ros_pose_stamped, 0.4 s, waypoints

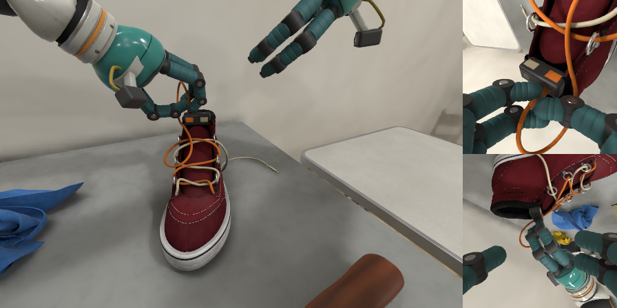R 494 -124 1030, 22 70 -67, -96 29 -1, 60, tips 0 -39 137, 12 38 139, -12 38 139. L 540 -24 954, 40 -63 -67, 21 77 -60, 0, tips 0 3 126, 12 -7 132, -12 2 127. Base. Head -12 30. Camera 196 -19 1059, 85 -18 -50, -21 -98 0
right_pose: {position: {x: 0.4939, y: -0.1236, z: 1.0299}, orientation: {x: -0.546, y: 0.734, z: 0.236, w: 0.327}}
right_gripper: {position: 0.0597}
right_thumb: {thumb_x: 0.0000, thumb_y: -0.0387, thumb_z: 0.1375}
right_index: {index_x: 0.0115, index_y: 0.0381, index_z: 0.1390}
right_middle: {middle_x: -0.0115, middle_y: 0.0381, middle_z: 0.1390}
left_pose: {position: {x: 0.5403, y: -0.0240, z: 0.9540}, orientation: {x: 0.032, y: 0.912, z: -0.337, w: 0.232}}
left_gripper: {position: 0.0000}
left_thumb: {thumb_x: 0.0000, thumb_y: 0.0032, thumb_z: 0.1257}
left_index: {index_x: 0.0115, index_y: -0.0066, index_z: 0.1317}
left_middle: {middle_x: -0.0115, middle_y: 0.0015, middle_z: 0.1271}
base: {forward: 0.0000, left: 0.0000, turn_left: 0.000}
head: {pan: -0.209, tilt: 0.526}

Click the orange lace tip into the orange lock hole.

right_pose: {position: {x: 0.4943, y: -0.1234, z: 1.0299}, orientation: {x: -0.546, y: 0.734, z: 0.235, w: 0.327}}
right_gripper: {position: 0.0601}
right_thumb: {thumb_x: 0.0000, thumb_y: -0.0389, thumb_z: 0.1378}
right_index: {index_x: 0.0115, index_y: 0.0385, index_z: 0.1391}
right_middle: {middle_x: -0.0115, middle_y: 0.0385, middle_z: 0.1391}
left_pose: {position: {x: 0.5405, y: -0.0217, z: 0.9549}, orientation: {x: 0.032, y: 0.913, z: -0.334, w: 0.231}}
left_gripper: {position: 0.0001}
left_thumb: {thumb_x: 0.0000, thumb_y: -0.0076, thumb_z: 0.1175}
left_index: {index_x: 0.0115, index_y: 0.0105, index_z: 0.1207}
left_middle: {middle_x: -0.0115, middle_y: 0.0092, middle_z: 0.1218}
